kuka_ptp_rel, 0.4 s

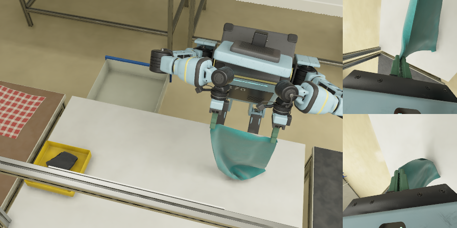R joints 150 30 -88 98 -84 95 -21, 517 -119 1236, 48 0 -87, -87 0 -48, 3. L joints 142 31 -78 101 90 -101 -21, 514 127 1222, 48 0 -88, -88 1 -48, 4. Torso joints 419. Base. Camera 1412 -77 2446, -59 -14 -79, -25 97 1

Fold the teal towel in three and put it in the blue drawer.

R: PTP_REL {A1 5.99, A2 -2.94, A3 2.22, A4 -8.30, A5 -1.86, A6 1.99, A7 -5.34}
R: GRIP(0.0)
L: PTP_REL {A1 7.03, A2 -2.82, A3 1.68, A4 -8.04, A5 -1.99, A6 -1.22, A7 -5.51}
L: GRIP(0.0)
